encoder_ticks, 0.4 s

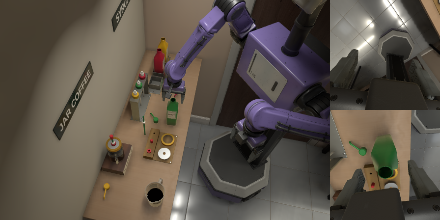R joints 148 -12 0 116 28 -38 127, 450 -209 206, 0 0 -100, -81 59 0, 80. L joints 156 51 44 118 96 102 -163, 409 224 410, 0 0 -100, 0 -100 0, 94. Torso joints 821. Base. Camera 872 484 1280, -27 -50 -82, -89 46 1
3730,1916,2052,3366,2364,1619,3493,80,3828,2627,2544,3386,3135,3213,189,94,821,0,0,2048

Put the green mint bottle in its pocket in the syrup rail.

3609,1921,2050,3336,2355,1725,3447,80,3829,2628,2544,3386,3135,3213,189,94,822,0,0,2048
